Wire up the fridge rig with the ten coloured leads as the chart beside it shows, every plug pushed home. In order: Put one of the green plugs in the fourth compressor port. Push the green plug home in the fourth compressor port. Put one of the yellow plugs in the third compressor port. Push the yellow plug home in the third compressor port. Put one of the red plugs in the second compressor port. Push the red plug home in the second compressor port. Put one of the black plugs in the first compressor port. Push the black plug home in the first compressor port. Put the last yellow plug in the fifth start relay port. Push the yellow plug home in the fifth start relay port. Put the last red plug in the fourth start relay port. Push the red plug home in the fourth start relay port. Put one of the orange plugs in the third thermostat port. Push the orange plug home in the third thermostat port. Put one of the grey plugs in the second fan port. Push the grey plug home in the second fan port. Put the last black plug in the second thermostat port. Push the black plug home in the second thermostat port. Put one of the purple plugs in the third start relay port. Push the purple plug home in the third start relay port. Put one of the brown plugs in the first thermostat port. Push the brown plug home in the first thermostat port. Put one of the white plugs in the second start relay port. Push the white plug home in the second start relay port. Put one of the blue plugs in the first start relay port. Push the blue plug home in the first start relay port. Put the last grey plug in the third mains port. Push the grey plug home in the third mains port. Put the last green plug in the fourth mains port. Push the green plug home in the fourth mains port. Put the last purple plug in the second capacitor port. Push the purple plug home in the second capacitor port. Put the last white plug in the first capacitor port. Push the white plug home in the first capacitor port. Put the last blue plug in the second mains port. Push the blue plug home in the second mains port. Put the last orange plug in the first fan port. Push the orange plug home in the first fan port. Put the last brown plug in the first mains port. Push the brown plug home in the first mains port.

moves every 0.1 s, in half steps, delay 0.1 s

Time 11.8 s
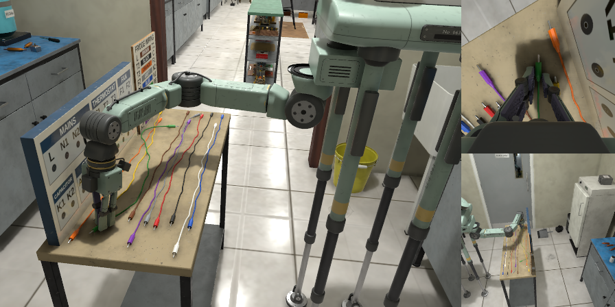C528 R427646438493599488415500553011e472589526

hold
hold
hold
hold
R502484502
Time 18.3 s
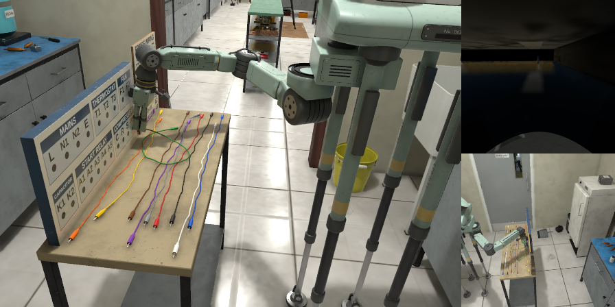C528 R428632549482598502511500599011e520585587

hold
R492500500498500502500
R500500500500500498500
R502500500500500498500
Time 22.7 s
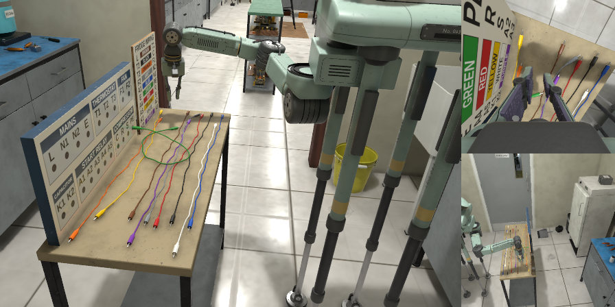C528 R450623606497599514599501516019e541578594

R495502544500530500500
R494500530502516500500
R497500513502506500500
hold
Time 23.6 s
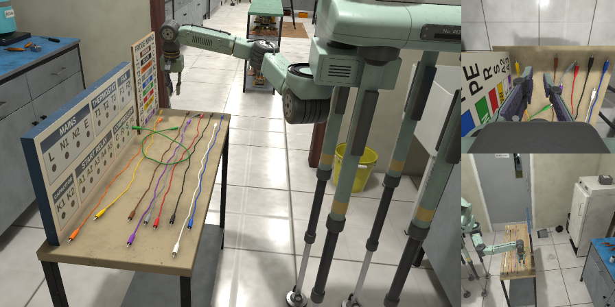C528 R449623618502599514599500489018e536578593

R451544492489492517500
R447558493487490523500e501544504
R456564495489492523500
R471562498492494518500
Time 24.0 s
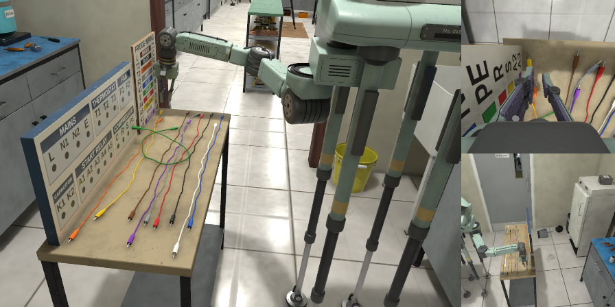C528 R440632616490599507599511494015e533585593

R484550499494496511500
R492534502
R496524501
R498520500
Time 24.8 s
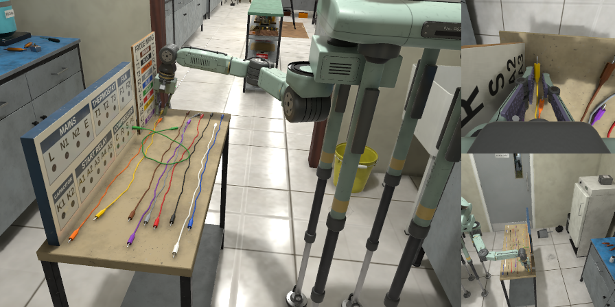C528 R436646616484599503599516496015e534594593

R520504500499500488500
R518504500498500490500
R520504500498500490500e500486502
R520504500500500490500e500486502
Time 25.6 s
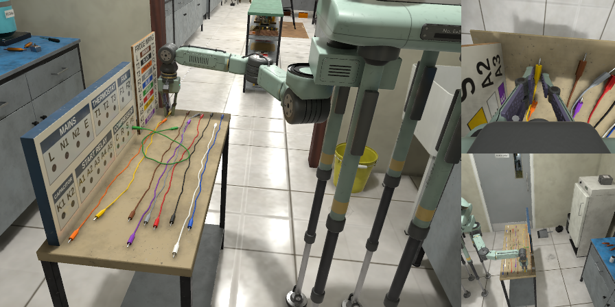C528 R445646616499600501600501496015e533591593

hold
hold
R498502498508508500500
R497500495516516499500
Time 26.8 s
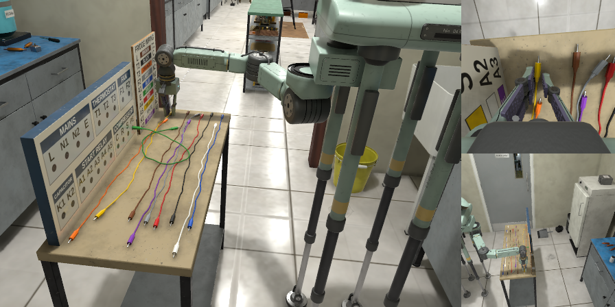C528 R445646615502599514598500482015e533589593

R500502500
hold
hold
hold
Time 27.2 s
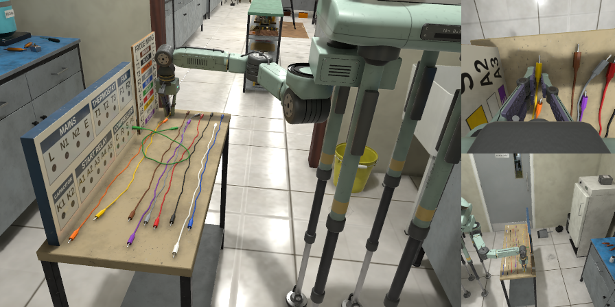C528 R445646615502599514598500482010e532589593

hold
R510482498
R521460495500496500500
R531432491500488500500e535464509
R535414482500480500500e539452508
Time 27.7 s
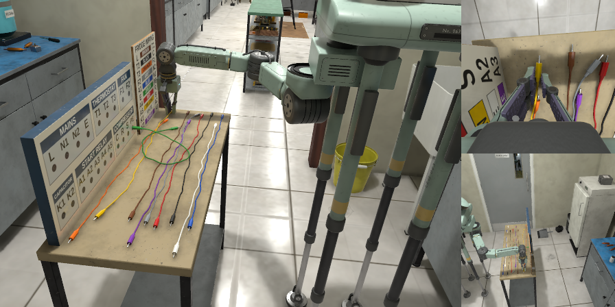C528 R447642614502599514599501483010e535587594

R532398468500468500500e536446504
R529392453500458500500e533446501
R524392442500454500500e530448498
R520392432500450500500e527428490
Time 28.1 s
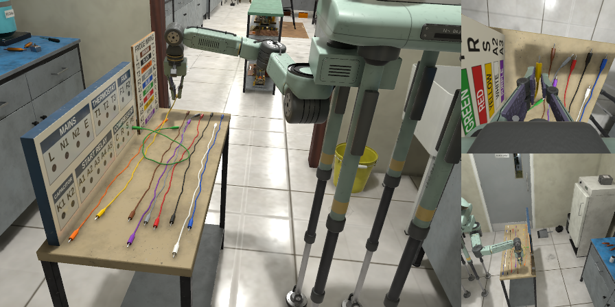C528 R453621608498599515600501506010e544576595

R513406417500448498500e517432486
R510422404500448498500e508454488
R502446389500446500500e494474491
R496468378500446500500e484488493
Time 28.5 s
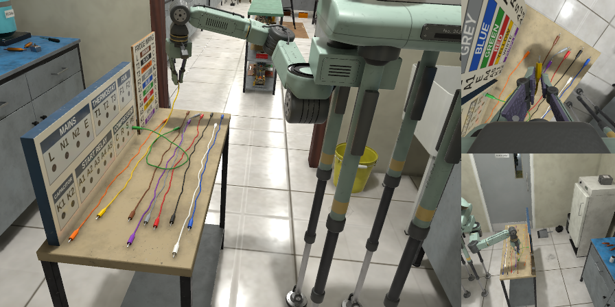C528 R457601590492599514591501542010e548564592

R489492373500448500500e470500494
R485514374500448500500e462508494
R480538381498448500500e456518495
R478558390498448500500
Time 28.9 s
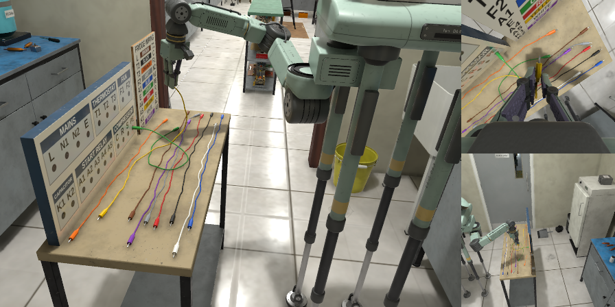C528 R454598564487598512567500574010e542562591

R476578407500448502500
R474594420500448502500
R469598435498452502500e458556497
R461596451498456502500e459550492
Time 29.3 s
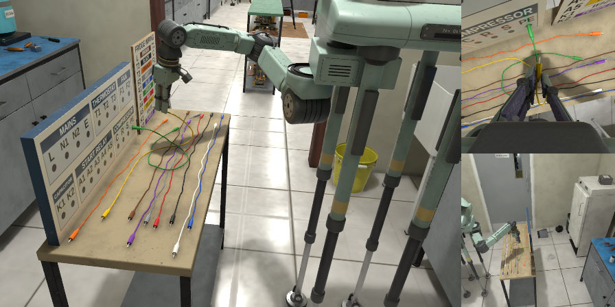C528 R449614543483598506534500594010e531572590

R452576478500464502500
R446554497500474502500e463552490
R450528505500486500500
R458510505500494500500
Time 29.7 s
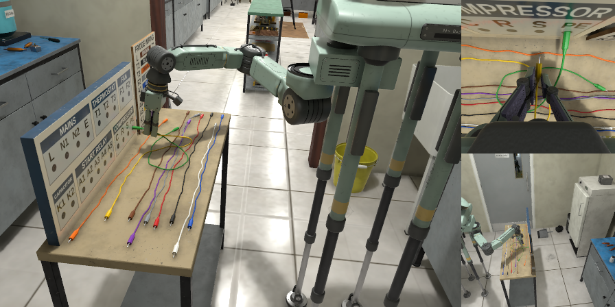C528 R439631537482598501506500600010e523582589

R470502504
R480500502
R486498501
R488498501
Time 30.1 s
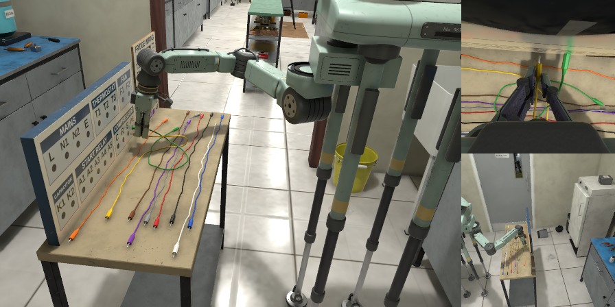C528 R432632537482598500504500600010e518584587

R490500502
R492500502
R494500501
R496500501500500502500
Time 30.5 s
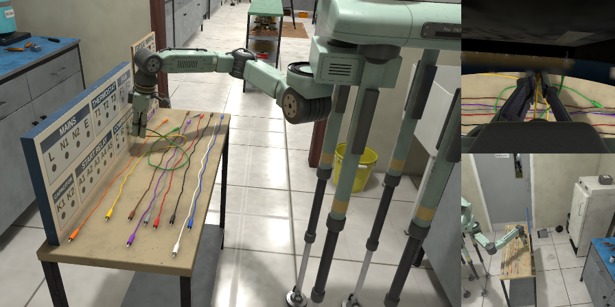C528 R430632538482598501504500600010e516584586

R496500501
hold
hold
R494498501
R492496502
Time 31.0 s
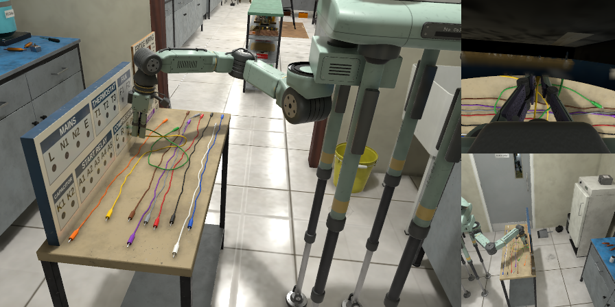C528 R430632538482598501504500600010e516584586

R488496501
R484498501
R484498501501500506500
R482498500
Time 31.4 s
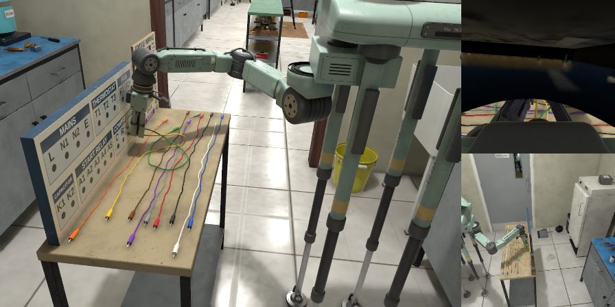C528 R429632538483598501504500600010e515584585

R488498501
R494498499498500502510
R494500499498500502508
R496500499
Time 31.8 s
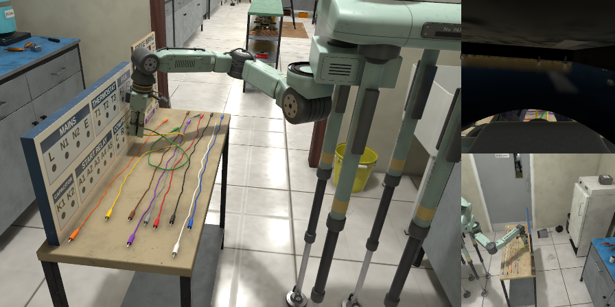C528 R428632538482598501504500600014e515584585

hold
R506500501500502500500
R527506500501508494500e511492506
R543512501500512490500
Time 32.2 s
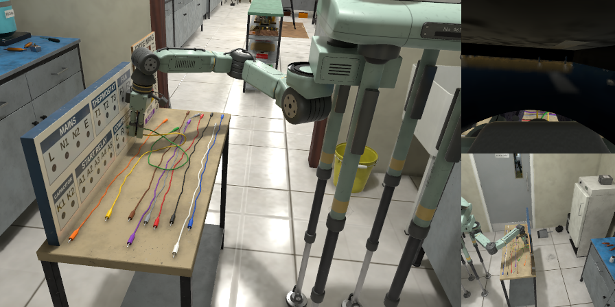C528 R429632538482598501505500600018e515585585

R531508503499508494500
R511502506
R495500505
R484500503
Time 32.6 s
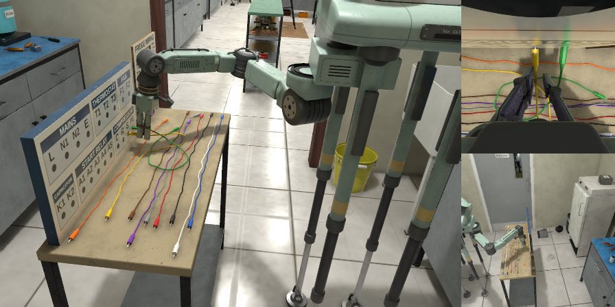C528 R434633539486599501510500599018e518584587

R480502502501500504500
R474502502502502510500
R468502503501502512500
R466502505501502512500
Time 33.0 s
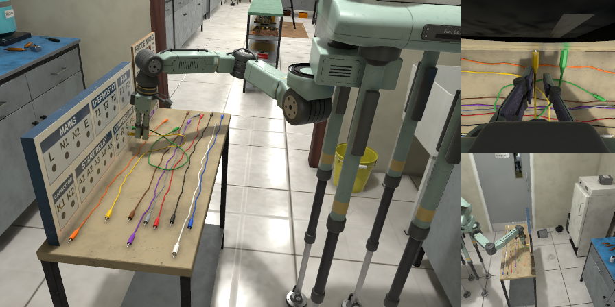C528 R433634538485599502509500600018e517585586

R465502508
hold
hold
R486500501
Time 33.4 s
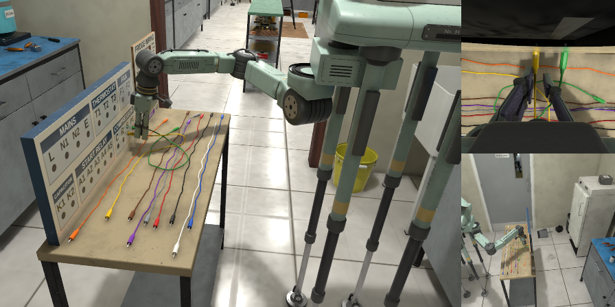C528 R432634538484599501508500600018e517585586

R503496495
R515482495e521484510
R529462500501504504500
R547446516500512502500
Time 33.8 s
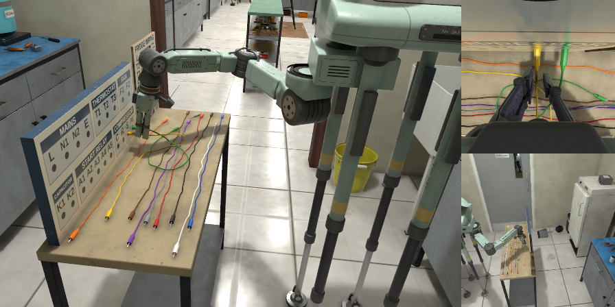C528 R434631538480598502510500599018e519584587

R557446537498522500500
R560464569498540498500
R558486598497554497500e580488528
R556500615497564497500e583492525
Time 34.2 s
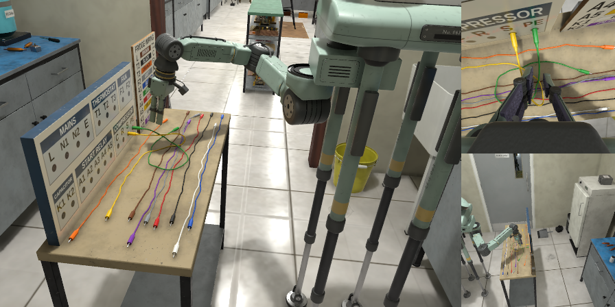C528 R447622548481598506532501595018e531580592

R554504617497568497500e580496519
R552504618499568496500e575496514
R552502618499566496500e568496510
R552502616500566498500e563498507
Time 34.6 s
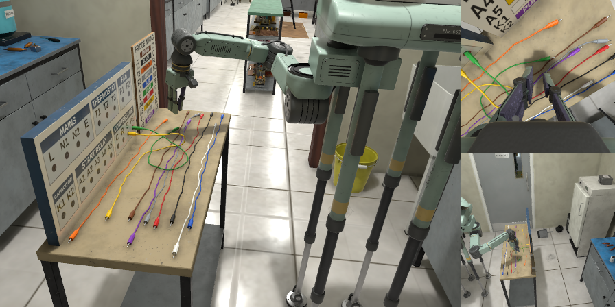C528 R459622574487598512574501567018e549578596

R554504615498568498500e556500504
R550504608497566497500e543494501
R546504600499564496500
R539502586500560498500
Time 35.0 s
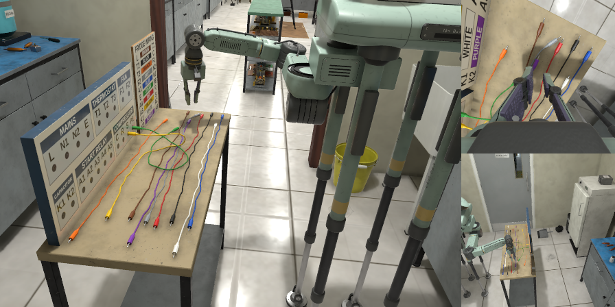C528 R471623598496599514597501523018e561578597

R531502567500550498500
R520502547500532498500
R513502530502516500500
R507500515502506500500
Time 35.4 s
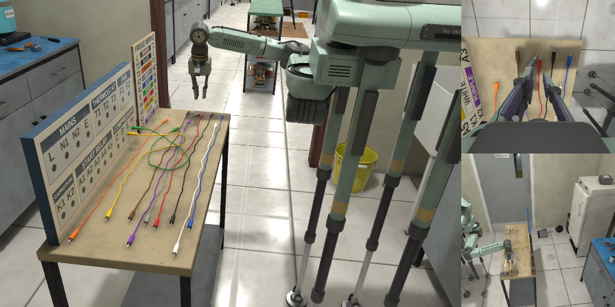C528 R477623611501599513600500491018e565578596

Re504494499
hold
hold
R507516496499500504497
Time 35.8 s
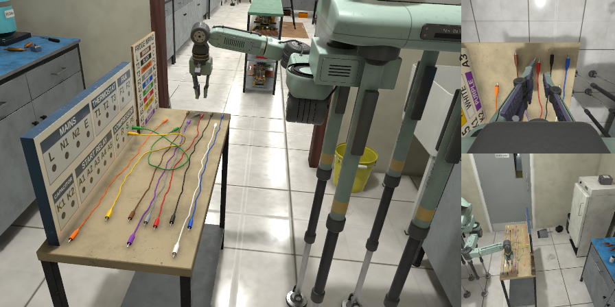C528 R478623612502599514599500489018e566578596

R514534491496500511500
R518552488492502520500
R514564489490504531500e574568494
R503562493489504533500
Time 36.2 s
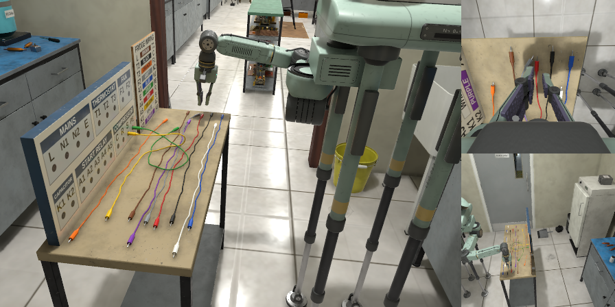C528 R481632610491599510599511488015e573585596

R493556497488504531500
R490542500494502518500
R492530500
R494520499
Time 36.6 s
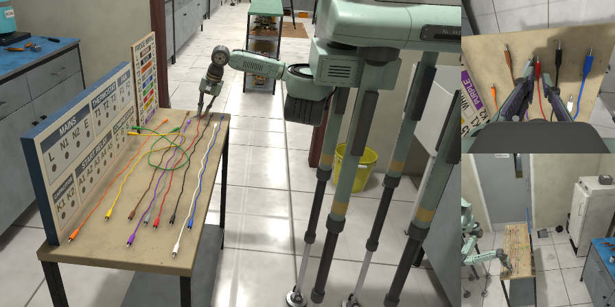C528 R480643610473596505595527485015e584599594

R498514500
R504508501499500496500
R508502500498502492500
R508500498498500490500
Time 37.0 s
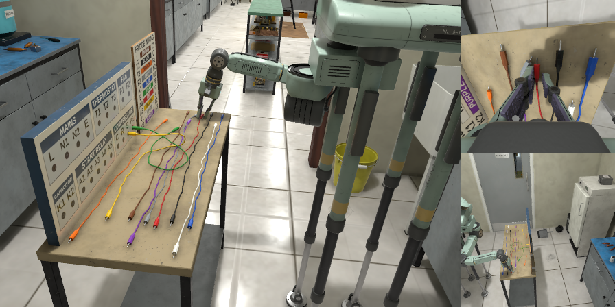C528 R480645610475597505596525485015e583601594

R506502499499500486500e483478506
R502504500497500478500
R498506500496500470500
R496504501498500480500
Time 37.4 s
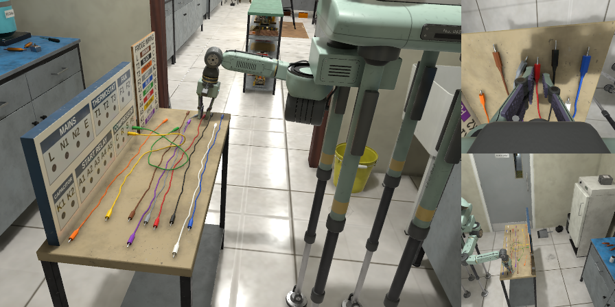C528 R480646610488599503598512484015e578596595

hold
hold
R500500500500500500500
R500500500502500498500
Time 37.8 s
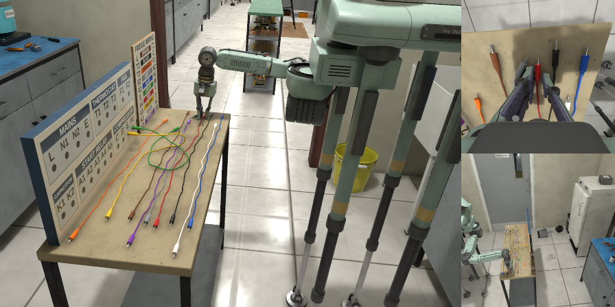C528 R480646610494600502599506484015e573594597

R497498497514504491500
R494498493524506487500
R495498495518506490500
R498500498
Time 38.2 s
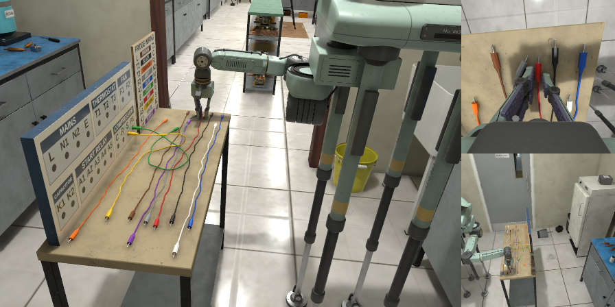C528 R479646609501599513598501482015e569591597

hold
R502502500
R502502500500500498485
hold
hold
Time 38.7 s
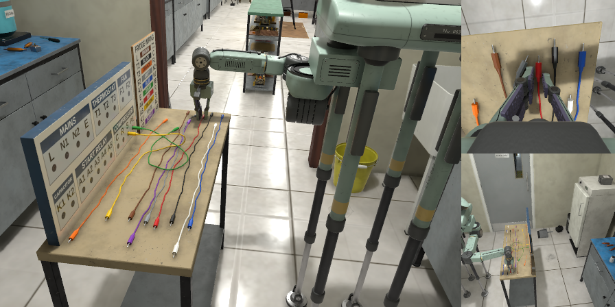C528 R479646609503599514598500480015e568590597

R500502500
hold
hold
hold
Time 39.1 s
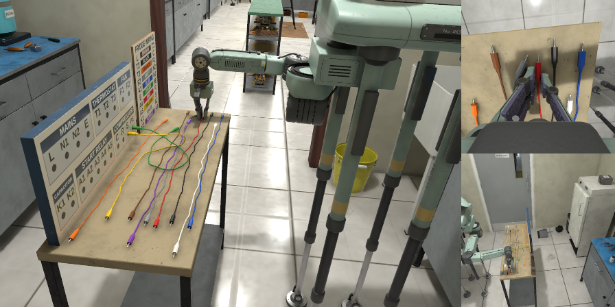C528 R479646609503599514598500480010e568590597

hold
R500480500500498500500e502484500
R500454498500496500500e504472499
R496426493500492502500e500460498
R492408483500484500500e493456497
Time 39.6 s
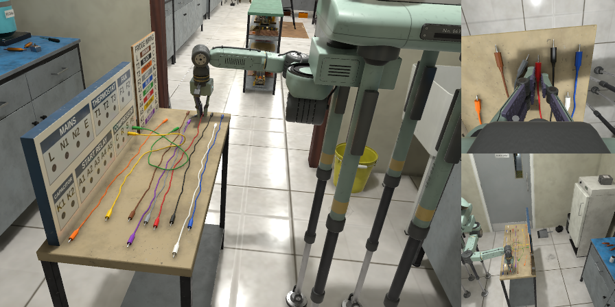C528 R479641609503599514598500482010e568587597

R487394470500472500500e487444495
R482390457500464500500e489418488
R480388445500460500500e486414485
R476394438500458500500e479438486
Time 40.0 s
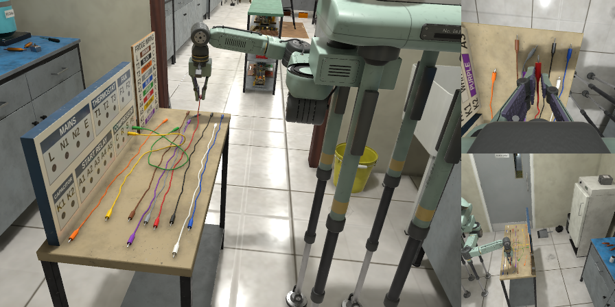C528 R477619602499599515600500501010e566573596

R472408426500456500500e469458488
R466424411500454500500e459466489
R462446400500454500500e450472488
R459462388500454500500e442480488
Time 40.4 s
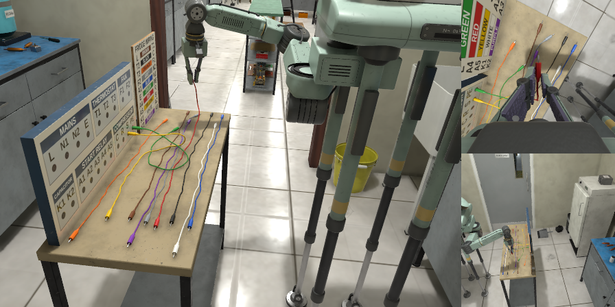C528 R470598586494599514594501534010e560562593

R456480383500454502500e438488489
R456498383500454502500e432496488
R456514383500454500500e428504487
R456530385500454500500e425512486
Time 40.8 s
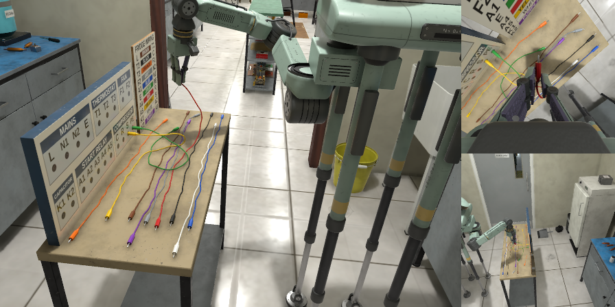C528 R461593562489599512577500564010e546559590

R461550394498456500500e430522487
R464568401498454502500e434532488
R468584419500456502500e443544492
R470598429500456502500e447554493
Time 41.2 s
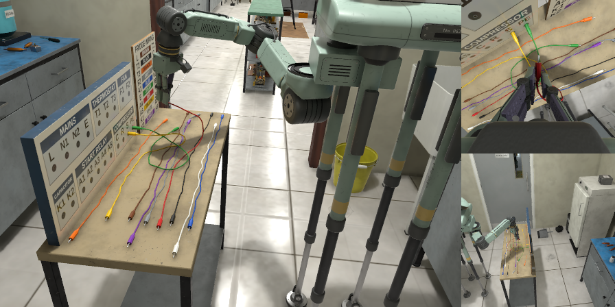C528 R451603538486599508550500586010e530562587

R468600446498458502500e455554491
R461596461498462500500
R451576482500470500500e461558490
R444556498500478502500e464552487
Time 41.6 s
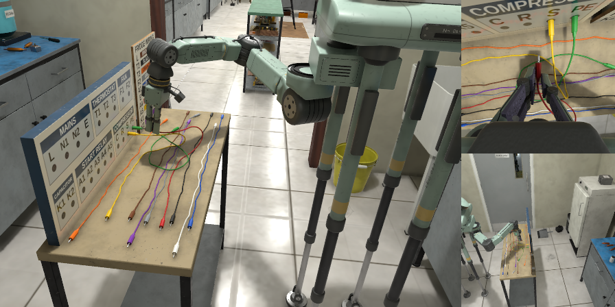C528 R444624525484599503521500598010e519574585

R450530505500488502500
R460510507
R472500504
R480500504
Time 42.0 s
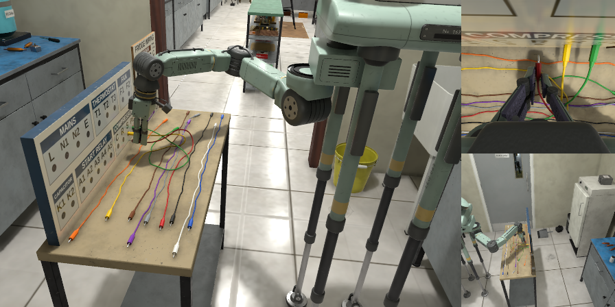C528 R433632525483599502510500600010e512581582

R486500503
R488500503
R490500502
R490500502
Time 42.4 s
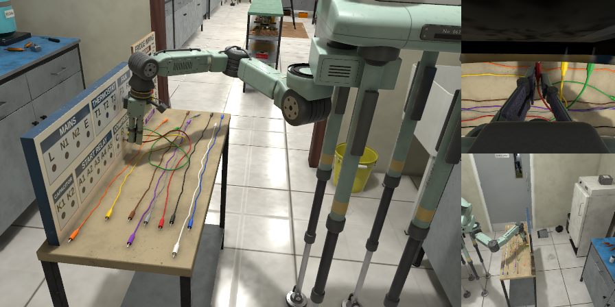C528 R430632526483599502510500600010e510581581

hold
hold
R496500501
hold
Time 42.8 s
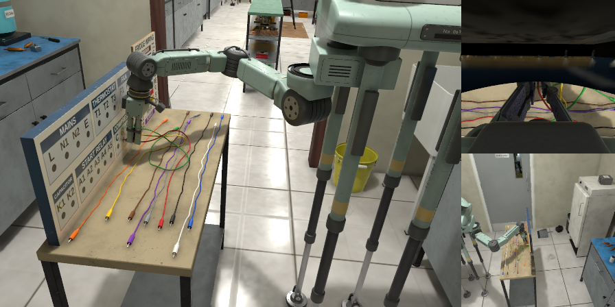C528 R429632526483599502510500600010e509582581

hold
R492500502
R484498501
R482498502501500504500
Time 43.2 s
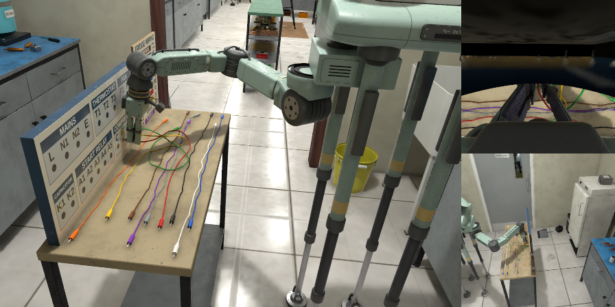C528 R428632526483599502510500600010e509582581

R482498502499500506500
hold
R492498502501500504510
R494500501500500502508
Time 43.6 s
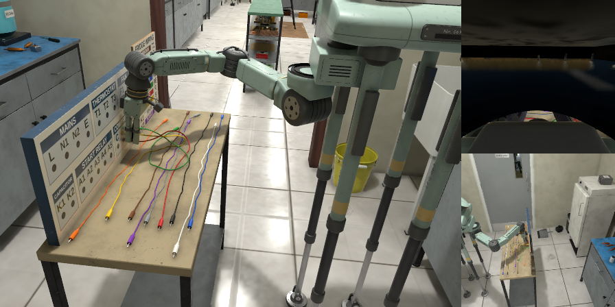C528 R427632526484599501510500600010e508582580

hold
hold
R502498500
R516504501500502498500
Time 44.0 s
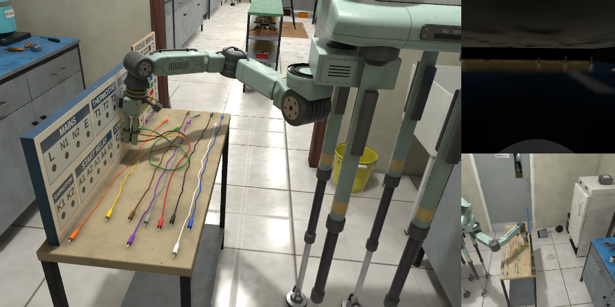C528 R426632526483599502510500600018e508582580

R539510500499502494500e519498514
R540510504501500494500
R520504508
R499502506
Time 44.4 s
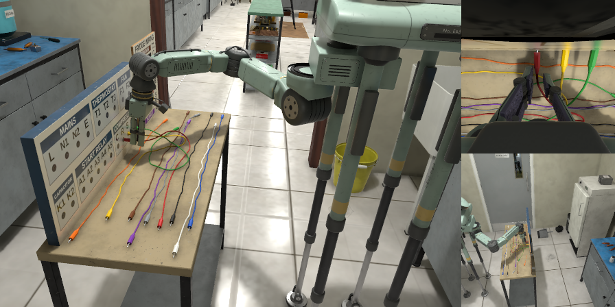C528 R432633526486599502510500599018e511582582

R488502503
R482502502499500504500
R476502503500500508500
R470500504500502510500
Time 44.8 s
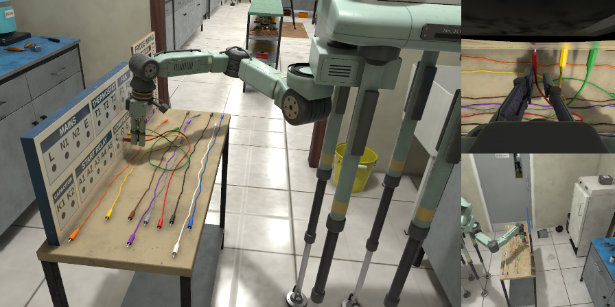C528 R432634527486599501510500600018e511582582

R466502505500502510500
R467502507501502512500
R469500507
R498504500500500498500
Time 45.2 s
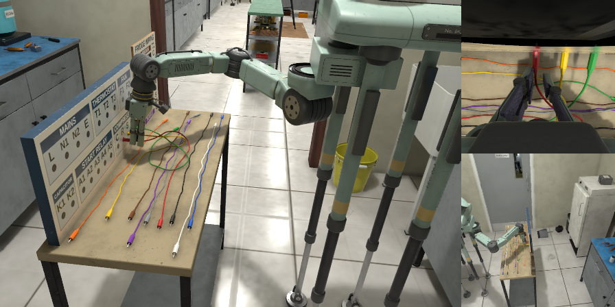C528 R431634527483599501508500600018e511583582

hold
R496504499500502500500
hold
hold
